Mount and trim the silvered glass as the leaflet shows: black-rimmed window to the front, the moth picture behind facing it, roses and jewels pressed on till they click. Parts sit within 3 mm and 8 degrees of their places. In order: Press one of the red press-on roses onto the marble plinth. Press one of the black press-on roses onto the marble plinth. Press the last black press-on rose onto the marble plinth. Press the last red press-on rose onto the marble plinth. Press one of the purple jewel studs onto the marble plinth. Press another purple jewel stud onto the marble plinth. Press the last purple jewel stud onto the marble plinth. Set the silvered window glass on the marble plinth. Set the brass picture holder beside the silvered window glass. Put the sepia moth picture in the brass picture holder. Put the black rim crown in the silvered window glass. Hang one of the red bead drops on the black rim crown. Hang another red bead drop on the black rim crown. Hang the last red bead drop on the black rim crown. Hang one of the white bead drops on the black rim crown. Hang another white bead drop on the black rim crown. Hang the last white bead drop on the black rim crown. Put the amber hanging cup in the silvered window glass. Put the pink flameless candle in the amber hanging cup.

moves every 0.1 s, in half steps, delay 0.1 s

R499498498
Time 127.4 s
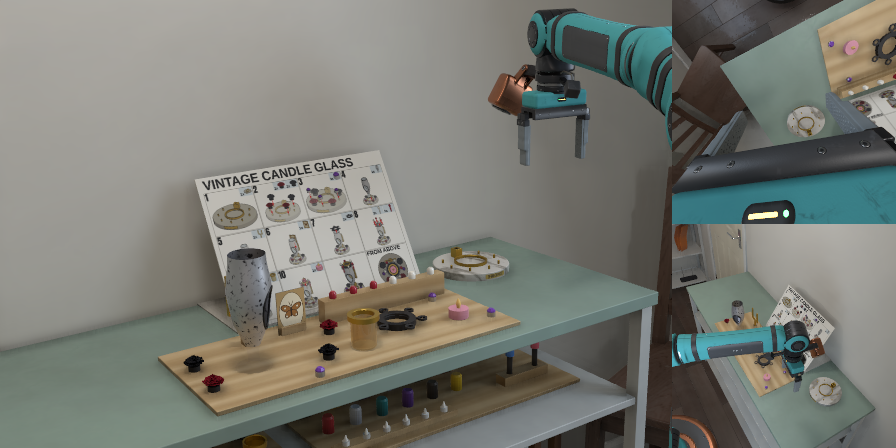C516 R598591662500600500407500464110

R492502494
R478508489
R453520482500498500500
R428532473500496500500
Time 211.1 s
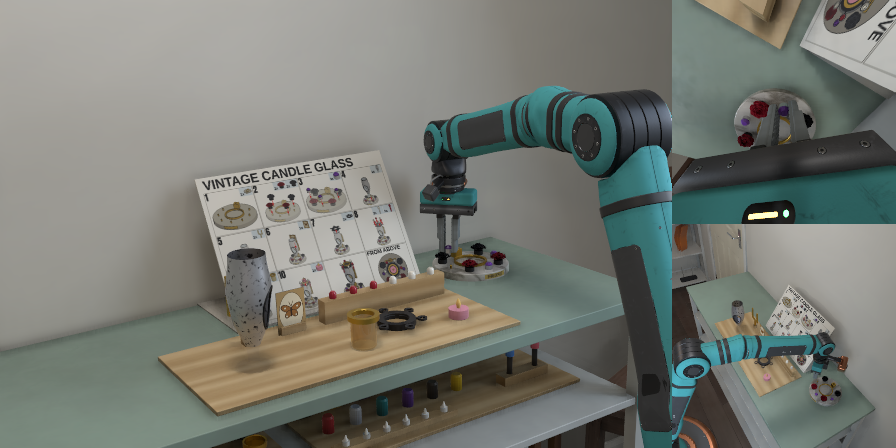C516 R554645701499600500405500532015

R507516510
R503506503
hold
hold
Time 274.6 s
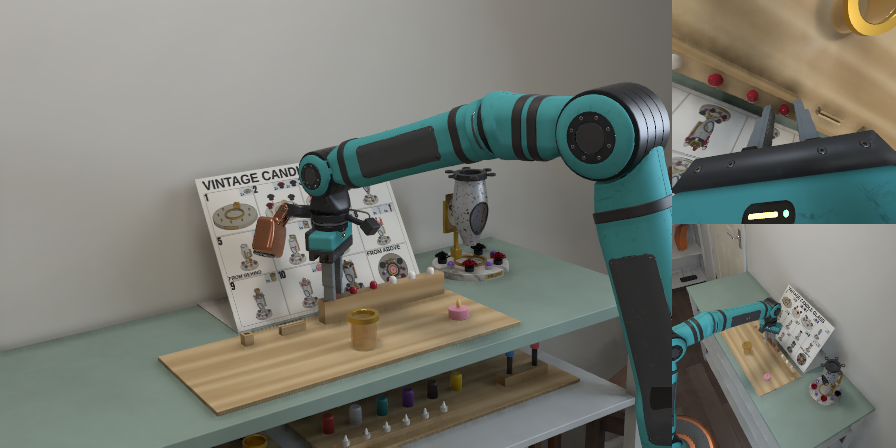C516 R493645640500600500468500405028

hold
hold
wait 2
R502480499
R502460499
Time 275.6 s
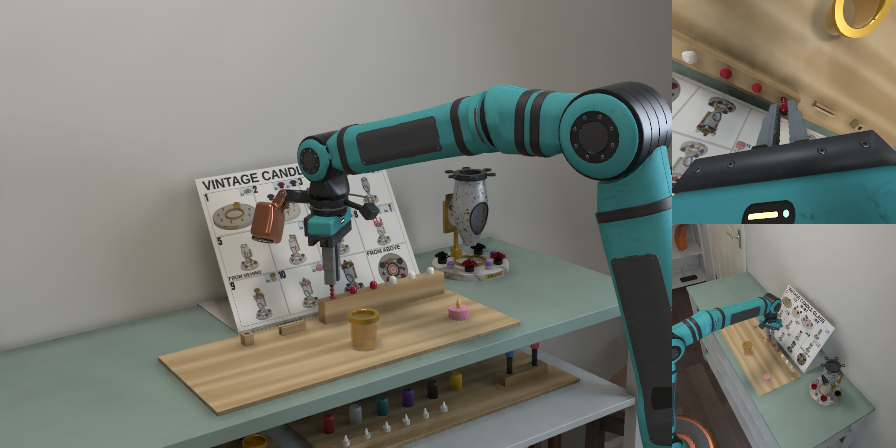C516 R493637640500600500469500405013

R548430561500498500500
R568436587500496500500
R581440604500494500500
R587440610500492500500
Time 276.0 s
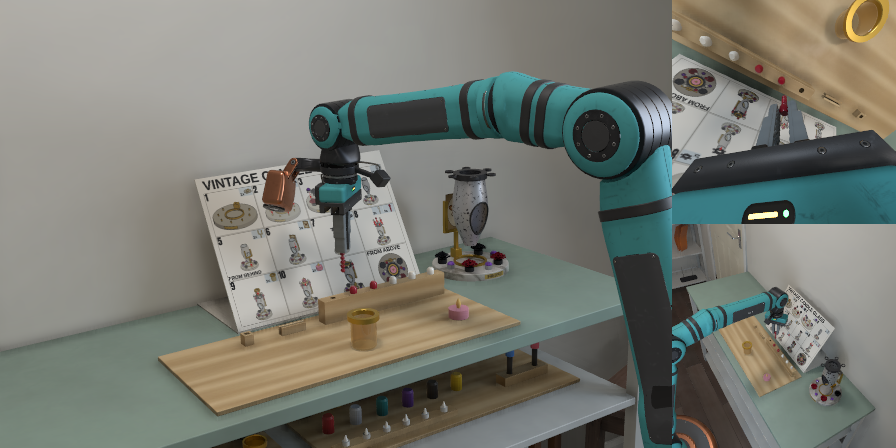C516 R500624650500600500470500405013

R590440612499492498500
R590440612501492498500
R590440612501494498500
R588440612502494499500
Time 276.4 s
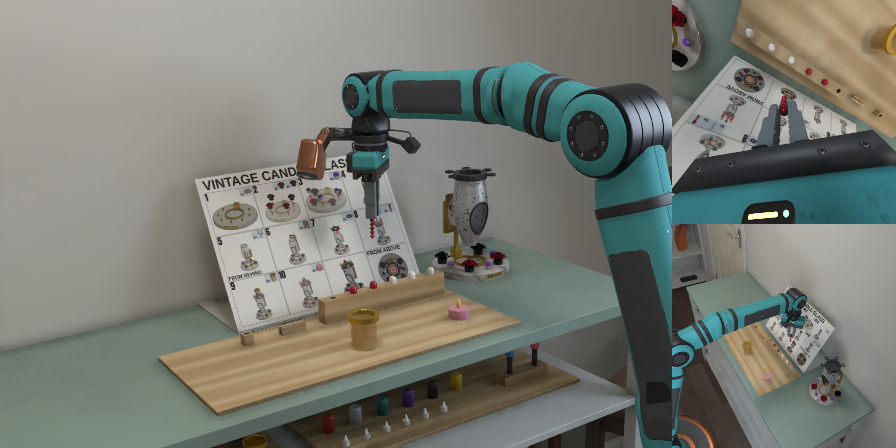C516 R515614670500600499475499403013

R590438612502494499500
R589440610502492499500
R591440607501492498500
R591442607499492498500
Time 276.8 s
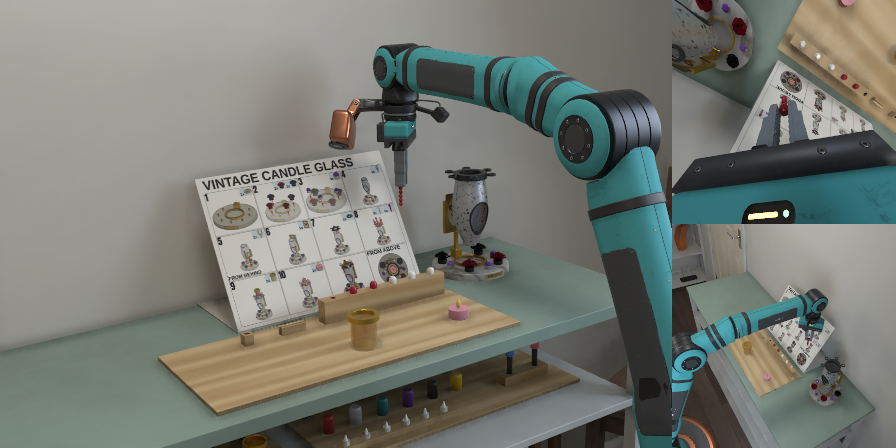C516 R531604690500600500479500402013

R591442603499492498500
R589448595500494500500
R580458579502496499500
R565472563502496499500
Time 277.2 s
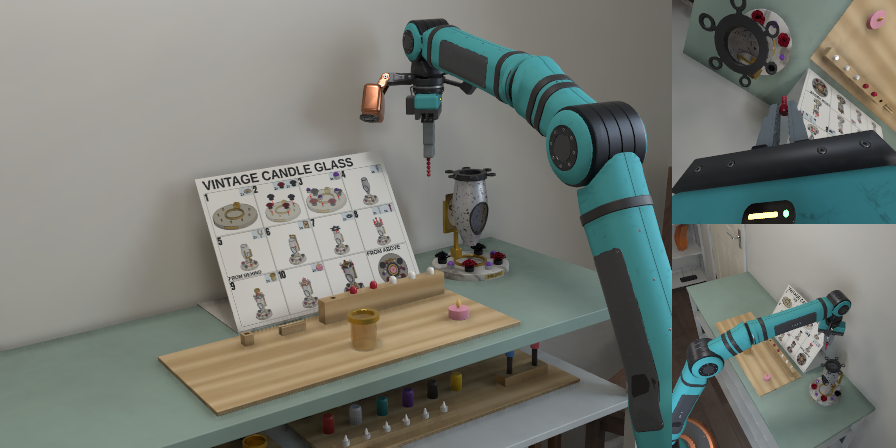C516 R546594708500600500483500401013

R545490541
R528502525
R513506511
hold
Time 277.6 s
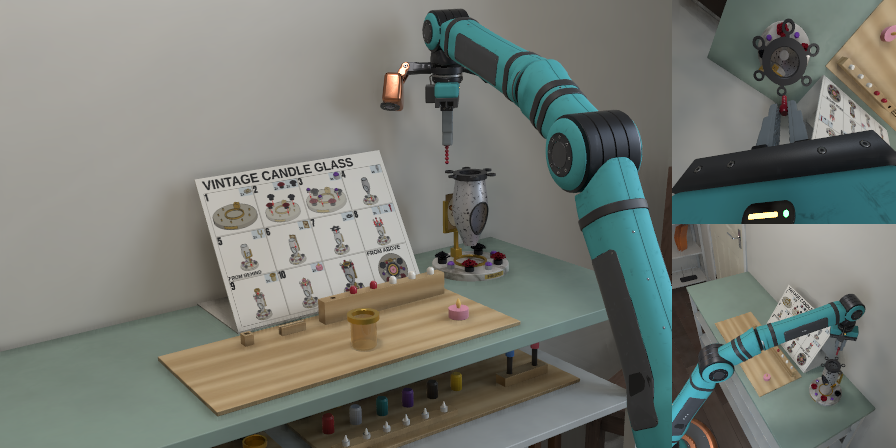C516 R556591718500600500485500401013

hold
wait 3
R499498496
hold
R499498496
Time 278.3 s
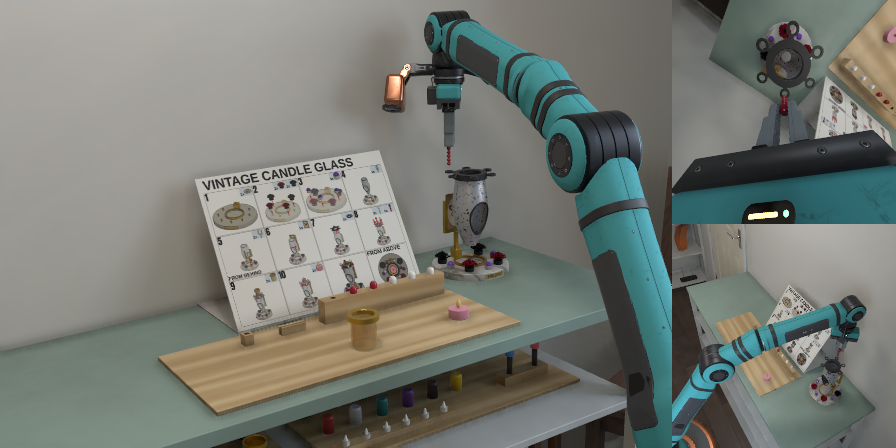C516 R556592718500600500485500401013

hold
hold
R499508498
R501518498
R501528498
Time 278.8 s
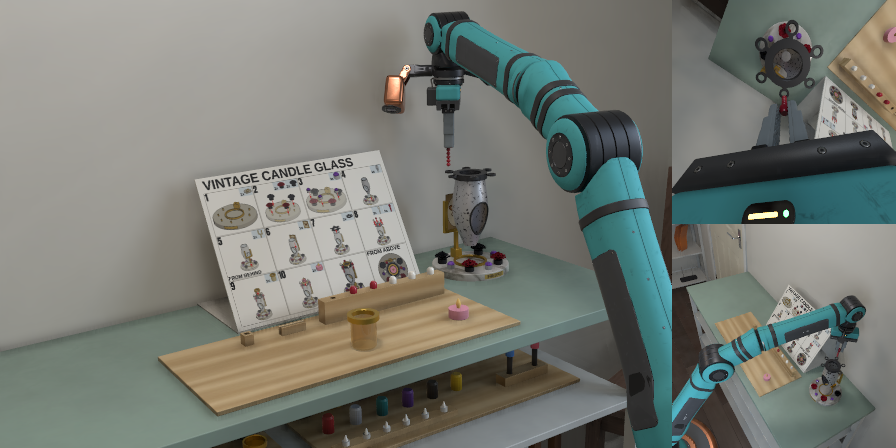C516 R556593718500600500485500401013

R501532498
R499540498
R499546498
R501540498
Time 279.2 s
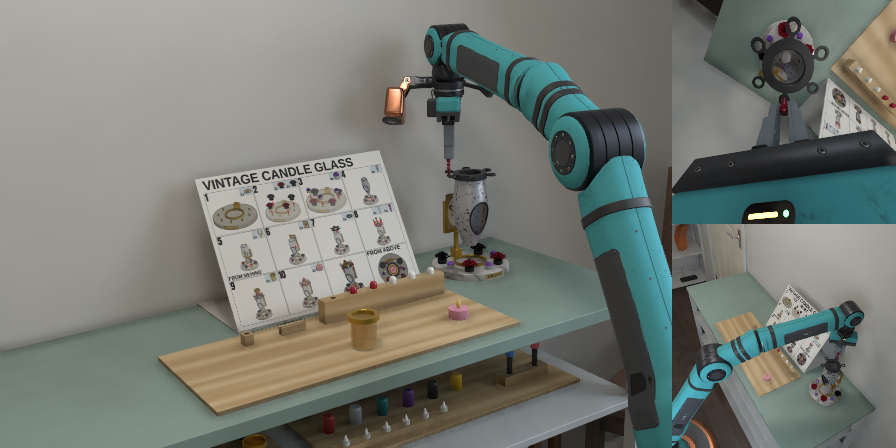C516 R556599718500600500485500401013

R501528498
R501512498
R499504498
hold
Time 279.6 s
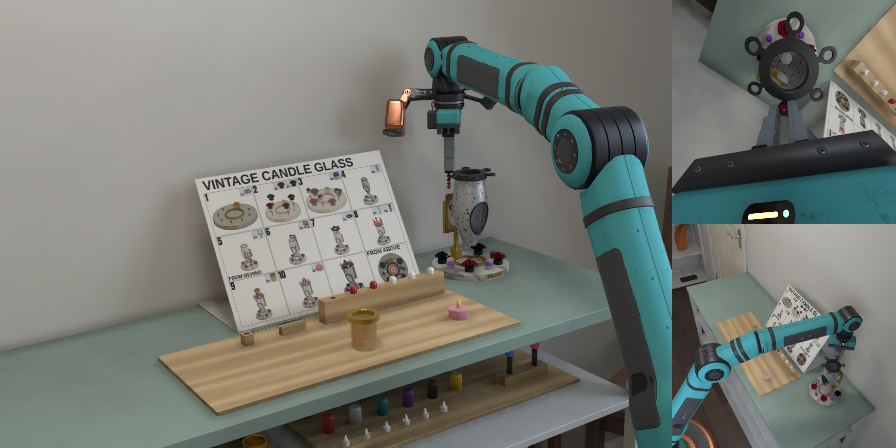C516 R556605718500600500485500401013

hold
R501498498499498498510
hold
hold
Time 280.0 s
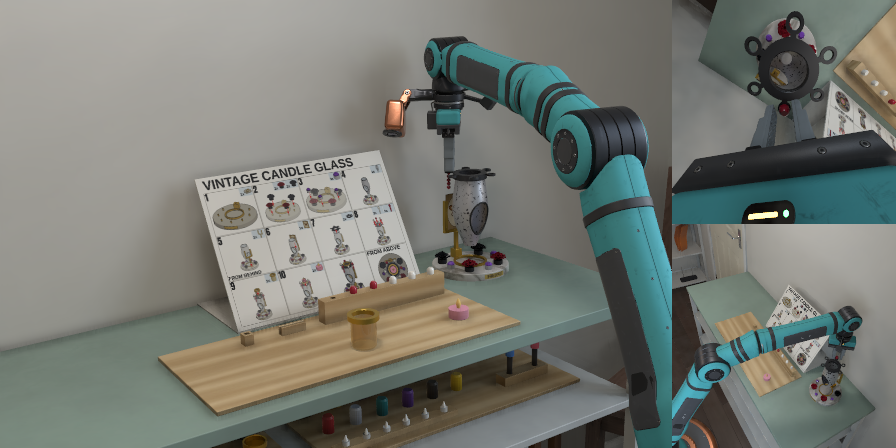C516 R556605718501600500486500401023

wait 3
R499482498
R498466494
R489454484
R479458469
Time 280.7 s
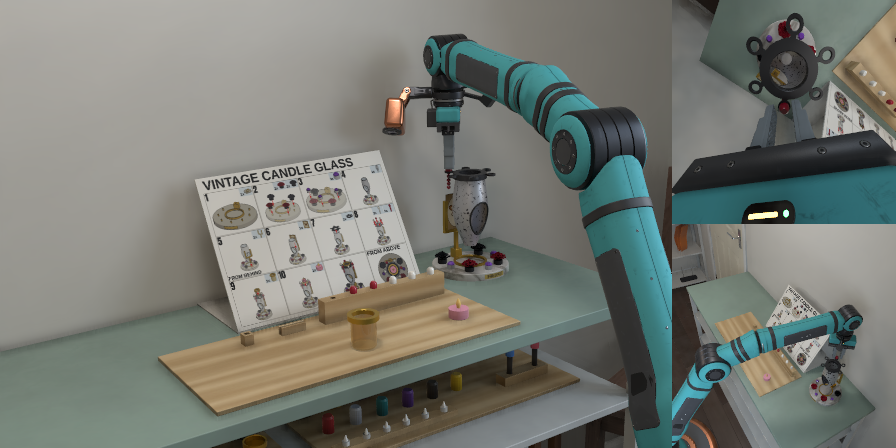C516 R556602718501600500486500401023

R457474444
R440496421
R425520403
R420536394
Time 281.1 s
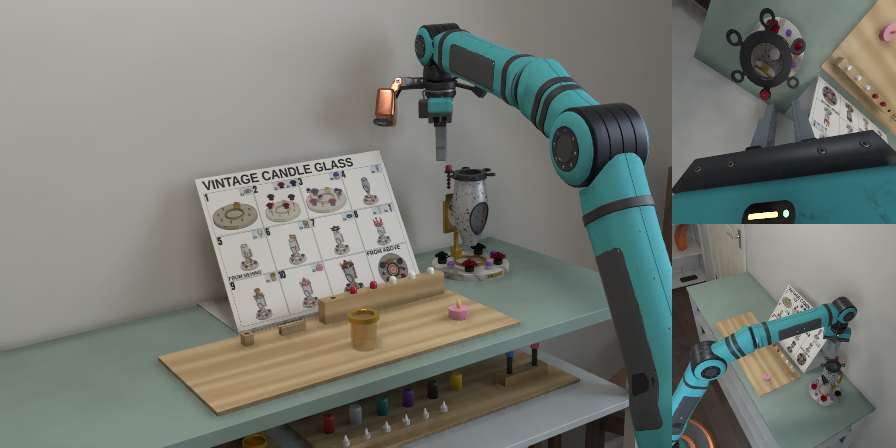C516 R550598710501600500486500401023

R420550392501500502500
R422556391501500502503
R422560393
R422562393499500502503
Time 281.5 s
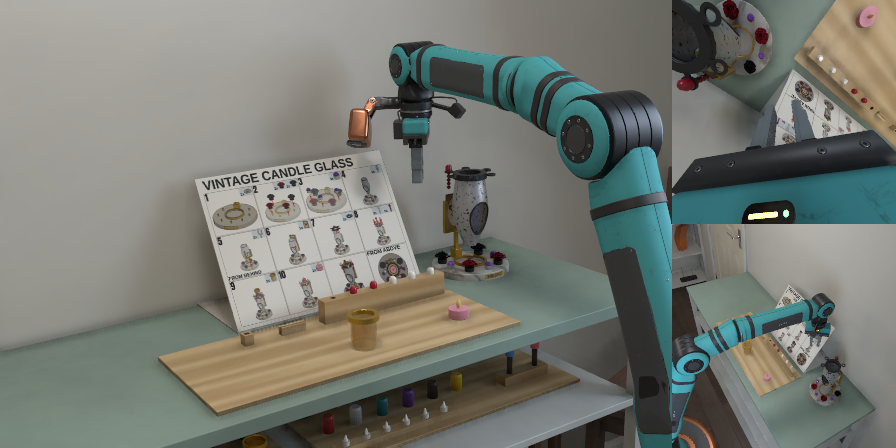C516 R536606691501600501486501401025

R425564394
R425564394
R425564394
R425564394
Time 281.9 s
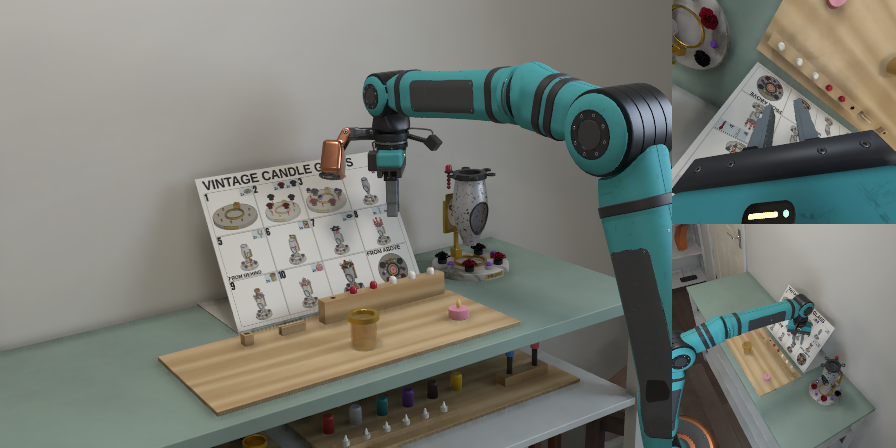C516 R522618673501600500486500401028

R428560400
R434556406
R445552422
R457546437
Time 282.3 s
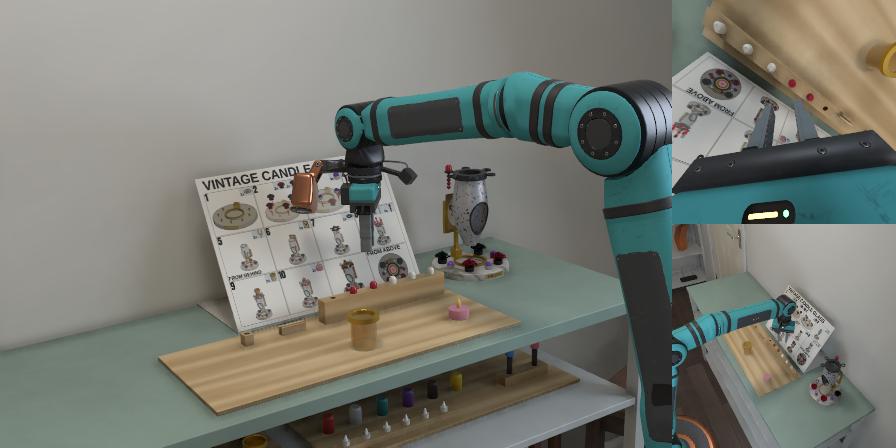C516 R509629655501600500486500401028

R472536460
R487526477
R495514491
hold
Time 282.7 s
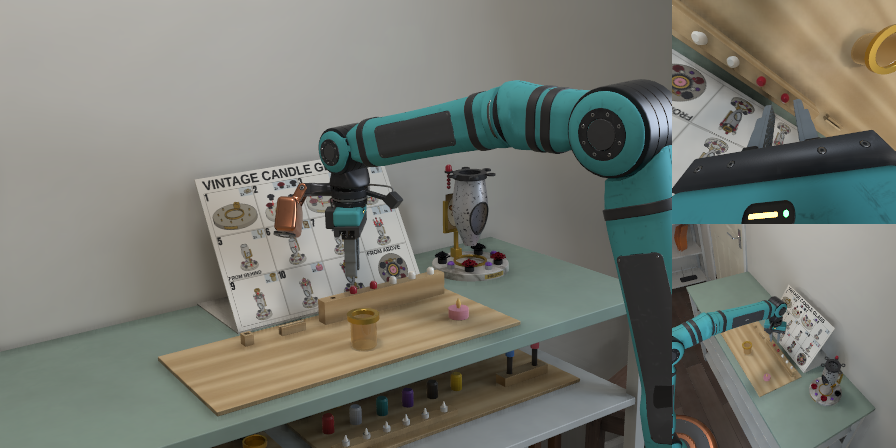C516 R502637646500600500486500401028

hold
hold
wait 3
R504498501
hold
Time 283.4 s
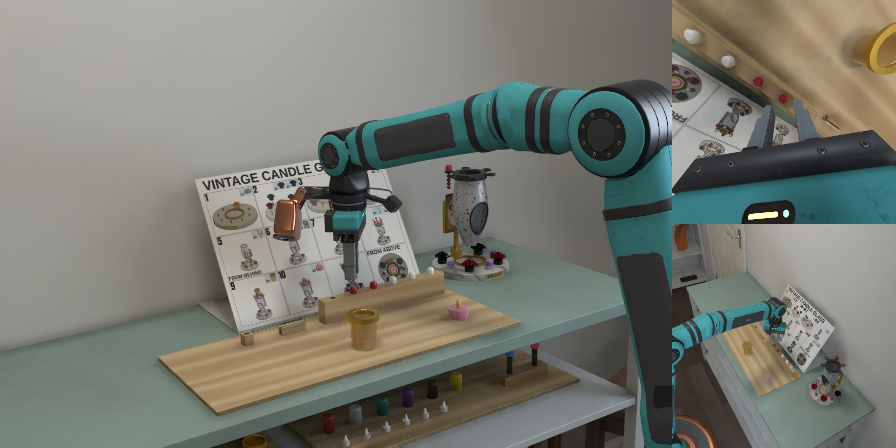C516 R502638646500600500486500401028

hold
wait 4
R503514497
R503530497
R504538499
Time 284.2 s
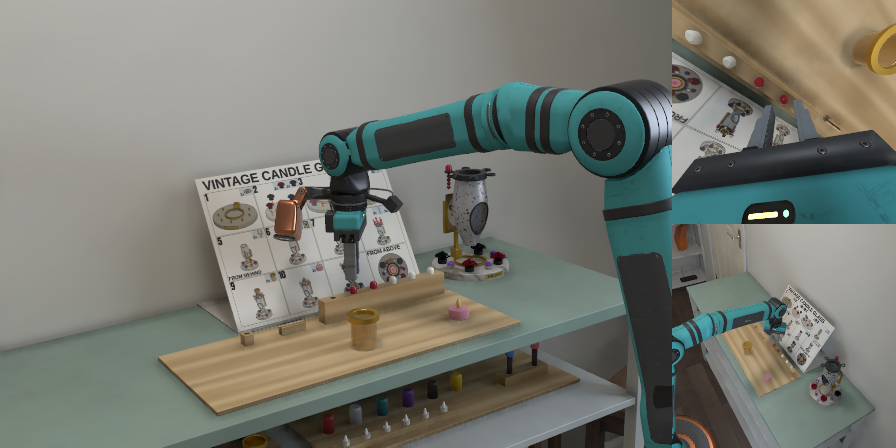C516 R503639646500600500486500401028

R502532499
R504520499
hold
hold
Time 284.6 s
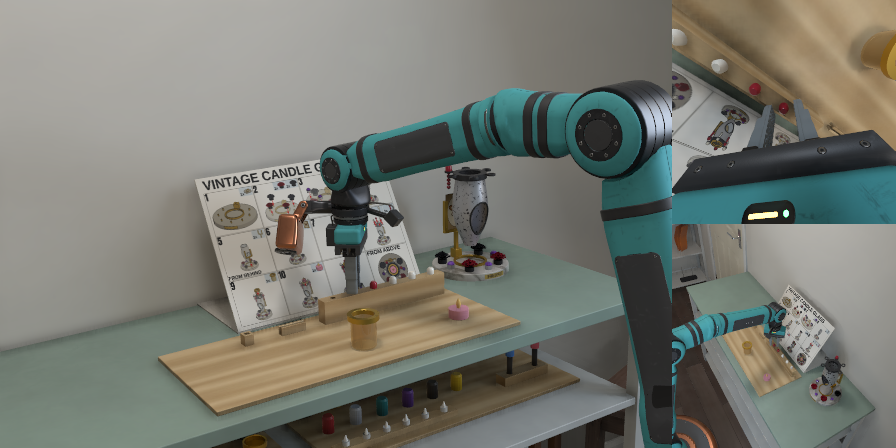C516 R503645646500600500486500401028

R502496499500500500472
hold
hold
hold
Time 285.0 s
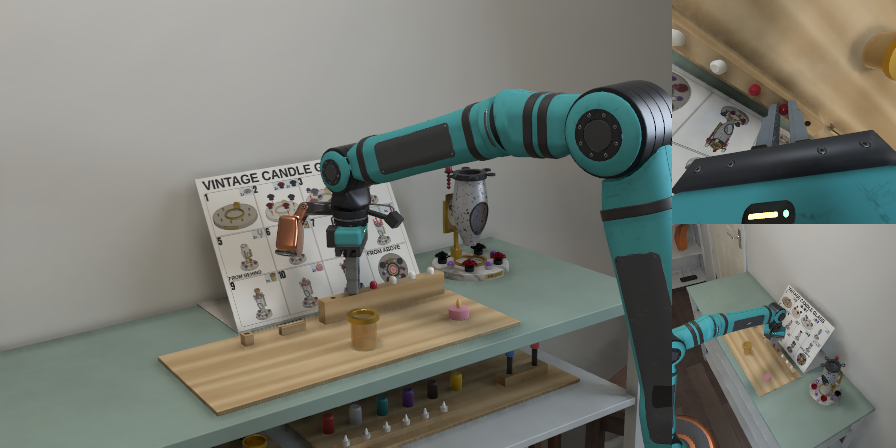C516 R503645646500600500486500401013

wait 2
R502480499
R502460499
R502438499
R506426500
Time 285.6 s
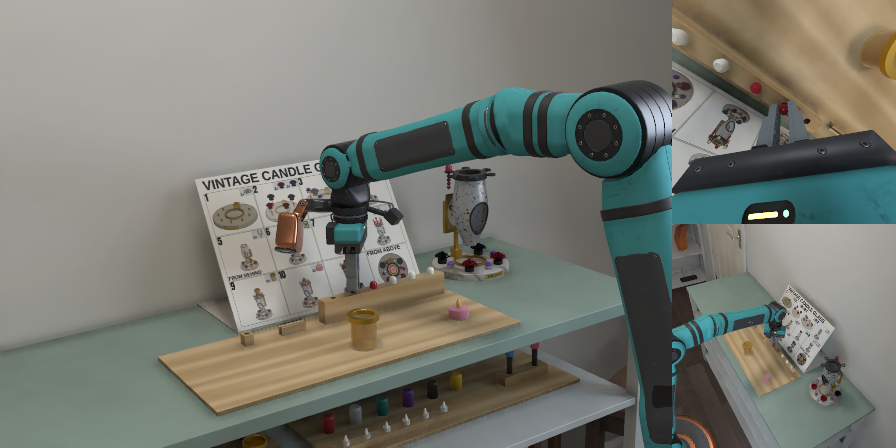C516 R503643646500600500486500401013

R517420510
R534422524
R559426548
R582428568500502500500
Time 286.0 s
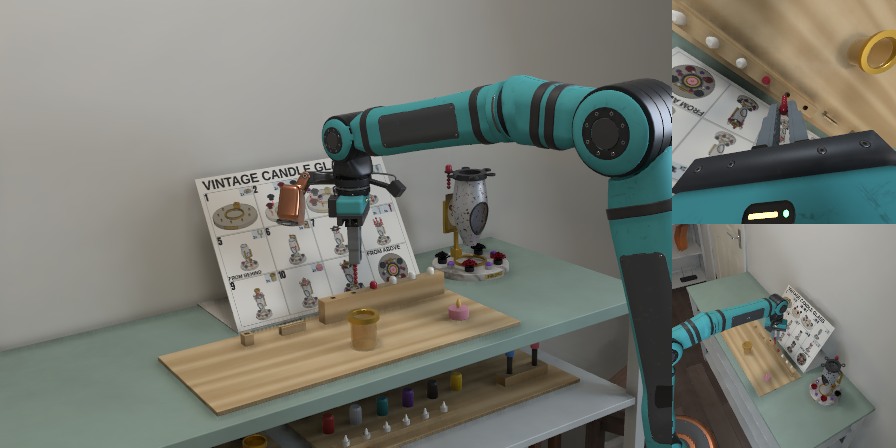C516 R505630648500600500486500401013

R600430582
R607430586
R607430586
R607430586
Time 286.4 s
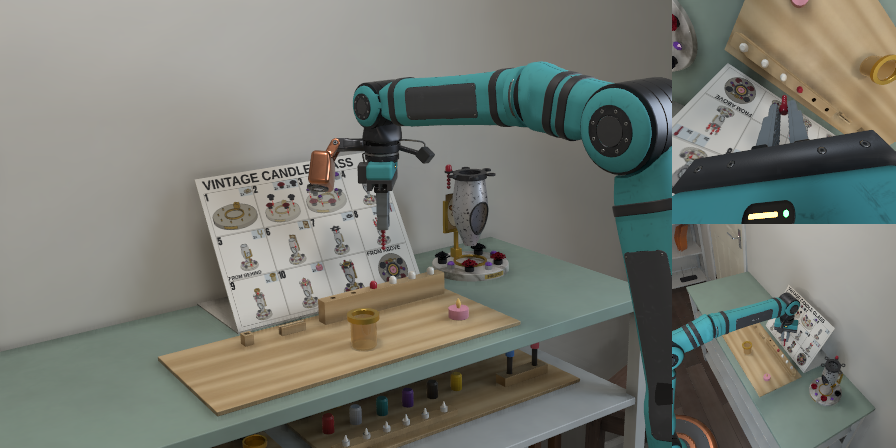C516 R520617661499600500485499401013

R608430588
R608430588
R608430588
R605430587
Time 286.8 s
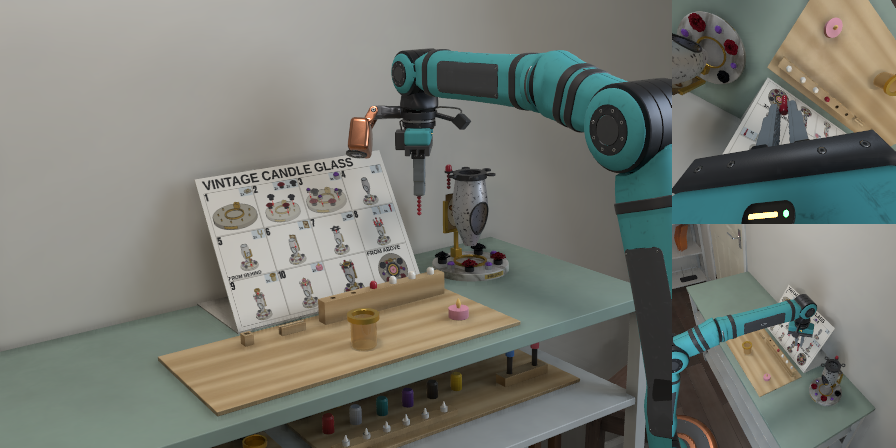C516 R539605677499600500485499401013

R602434583
R595440579
R584454568
R568470556
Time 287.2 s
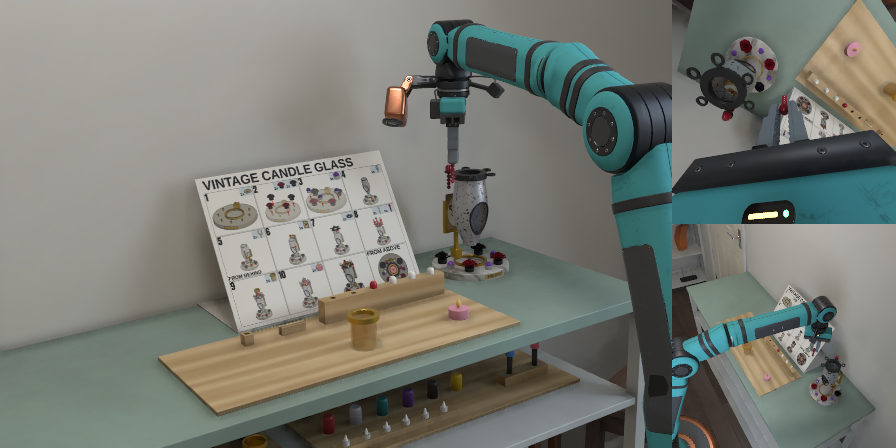C516 R557594692499600500485500401013

R546490537
R529502521
R513506509
hold
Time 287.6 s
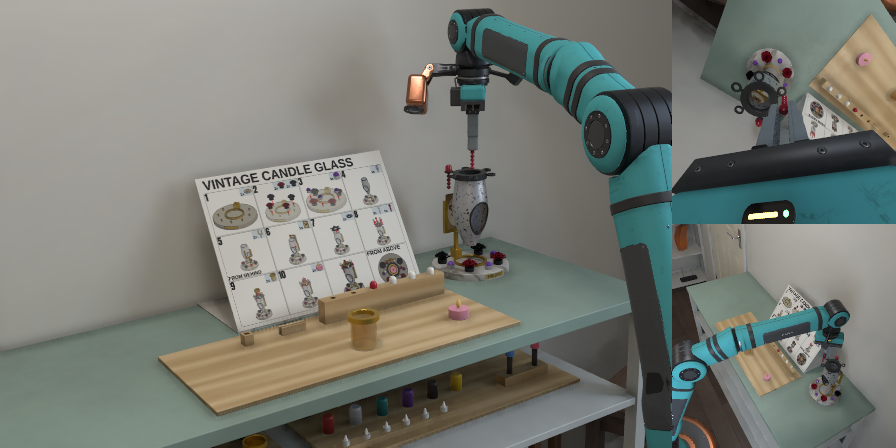C516 R567591700500600500485500401013

hold
hold
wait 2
R497498497
hold
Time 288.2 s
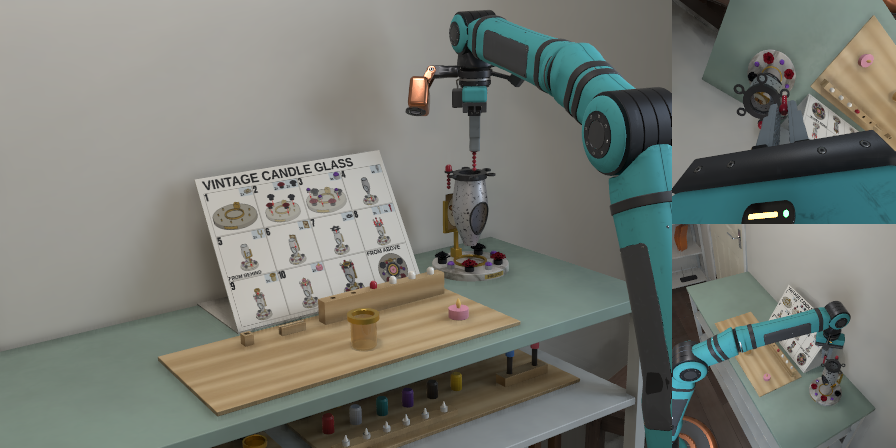C516 R567591701500600500485500401013

R497498497
hold
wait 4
R501508498501498498500
R501520498
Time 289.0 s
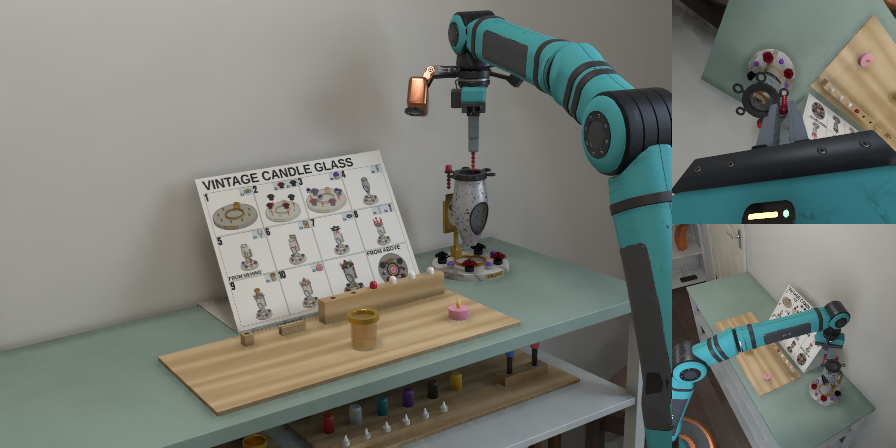C516 R567591701500600500485500401013

R501528498
R501532498502500499500
R501540498
R499544498
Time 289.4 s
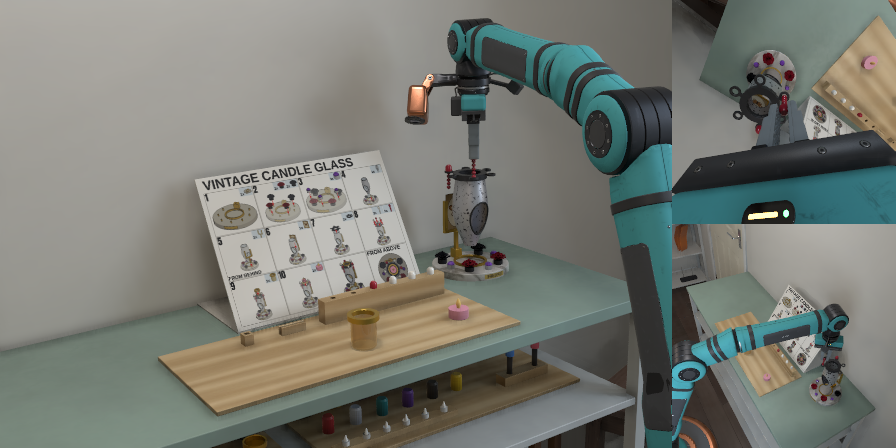C516 R567596701501600500486501401013

R499540498
R499528498
R501514496
hold
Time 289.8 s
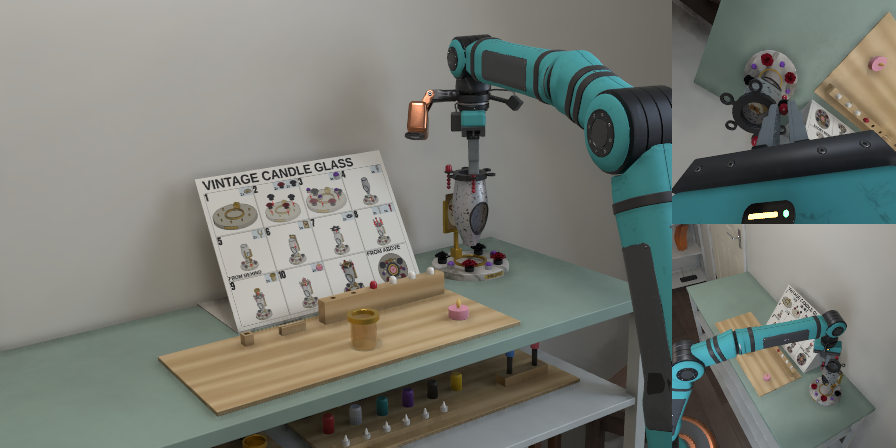C516 R567604701501600501486501401013

hold
hold
hold
R500498500500500500510
hold
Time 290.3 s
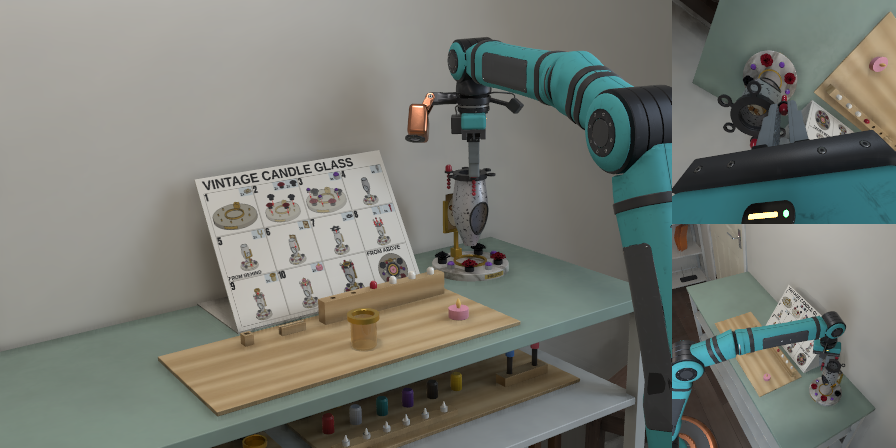C516 R567604701501600501486501401013

hold
hold
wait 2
R501482496
R499466496
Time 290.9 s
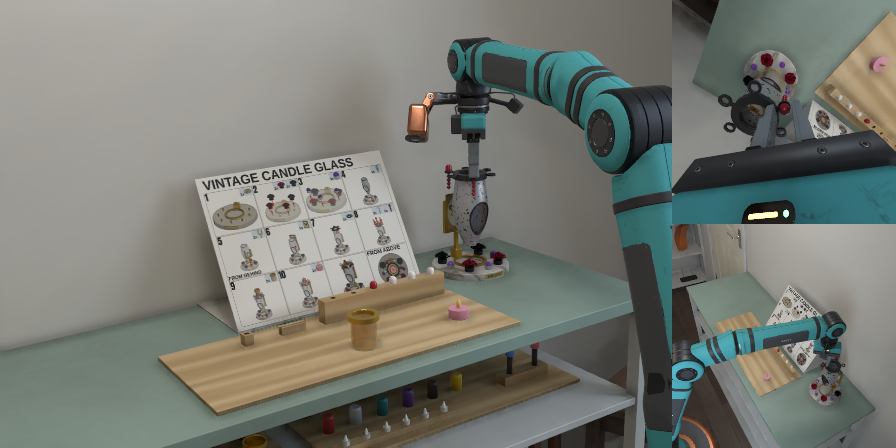C516 R567605701501600501486501401023

R487456489
R472460481500498500500
R447482465500496500500
R426504450500492500500
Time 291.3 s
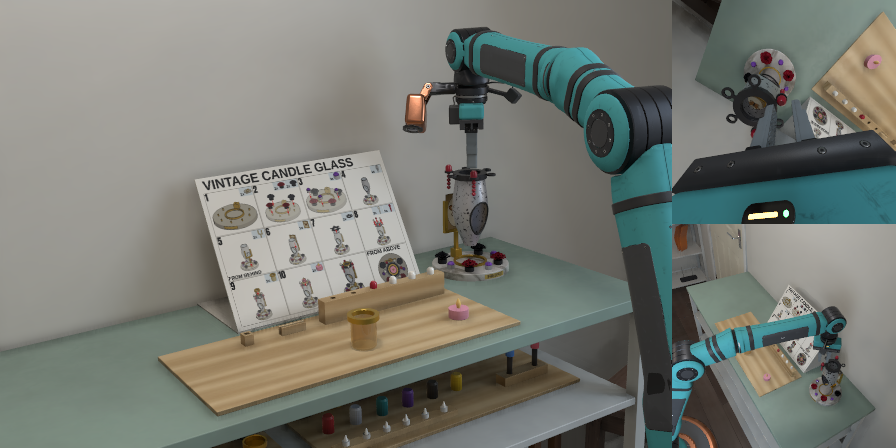C516 R565599700501600501486501401023

R409530434500492500500
R404548423
R404562417499496502500
R409568413499498502503
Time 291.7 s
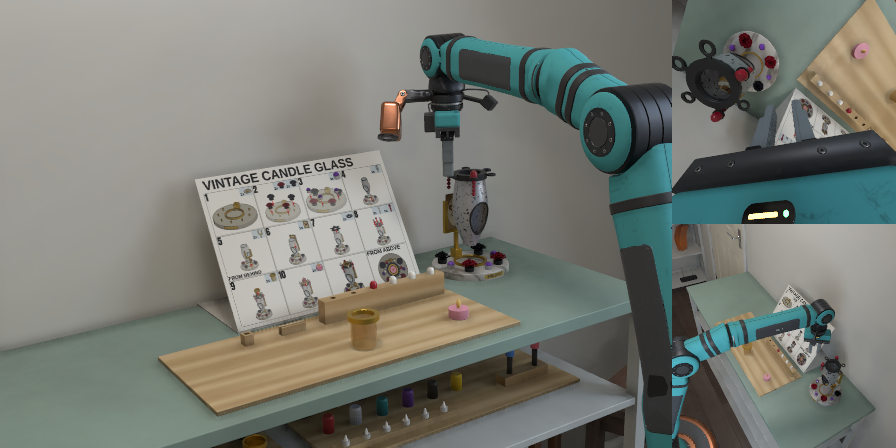C516 R550603690502600501490501400023

R412574410499500502500
R412574410
R414574410501504502500
R415574412
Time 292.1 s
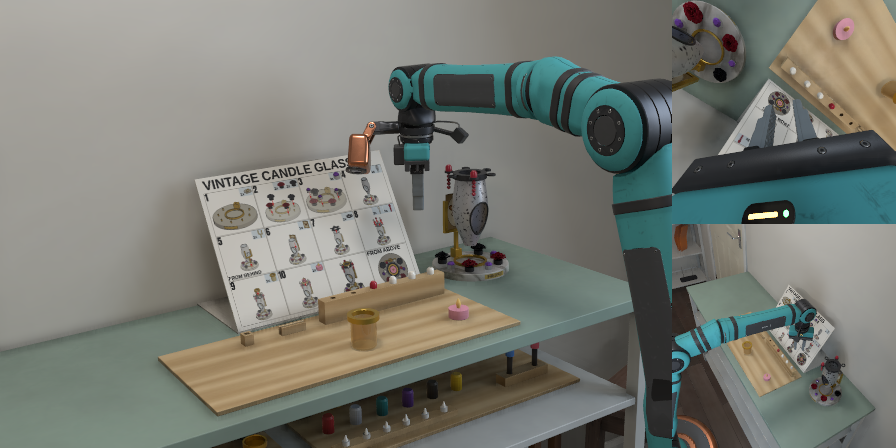C516 R534616674501600500491501400026

R418570415499506502500
R423564420499506502503
R435558433499506502500
R452550447
